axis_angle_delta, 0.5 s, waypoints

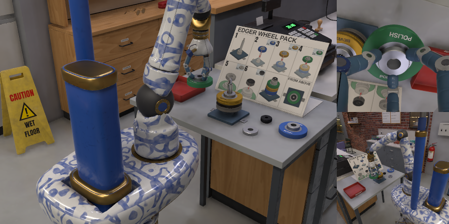R 440 126 161, 0 -1 -100, 31 95 -1, 39, tips 0 -26 146, 25 15 146, -24 14 146. Base. Camera -687 -736 726, 66 60 -45, 67 -74 -2

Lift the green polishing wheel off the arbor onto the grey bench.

position: -0.9 1.9 -11.4; rotation: 0.87 0.09 0.49 0.5; gripper: 2.5; thumb: 0.0 0.9 -0.3; index: -1.1 -0.7 -0.5; middle: 1.2 -0.7 -0.5
base: 0.0 0.0 0.0
